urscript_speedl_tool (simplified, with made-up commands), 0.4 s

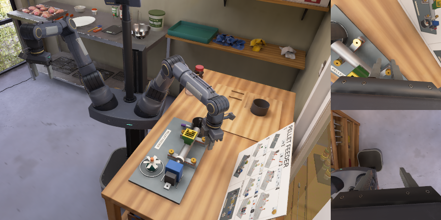R -585 659 1074, 0 100 0, -98 0 19, 70. L 235 790 753, 0 100 0, 31 0 -95, 23. Base. Camera 910, 3 62 78, 100 -5 0

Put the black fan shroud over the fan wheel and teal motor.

right: speedl(in_tool([0.009, 0.005, 0.003, 0.00, -0.01, 0.00]), a=5)
right: rq_move(93)
left: speedl(in_tool([-0.007, 0.005, 0.001, 0.01, 0.01, 0.00]), a=5)
left: rq_move(203)
set_base([-0.075, 0.023, 0.241])
